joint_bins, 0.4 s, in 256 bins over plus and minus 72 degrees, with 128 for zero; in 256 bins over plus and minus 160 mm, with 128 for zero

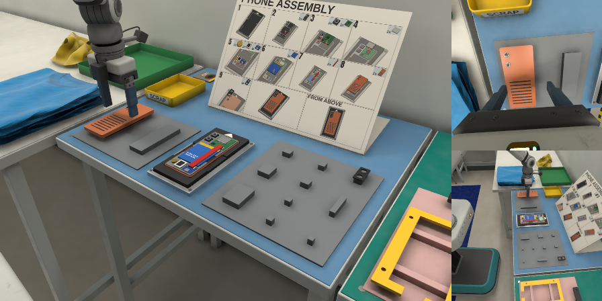R joints -39 45 89 -1 47 32, 531 374 56, 0 -1 -100, 12 -99 1, 84. Torso joints 487. Base. Camera 137 -374 450, 59 60 -54, 70 -71 -2

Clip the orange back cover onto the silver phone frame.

127 131 126 128 127 129 195 128 128 128 128
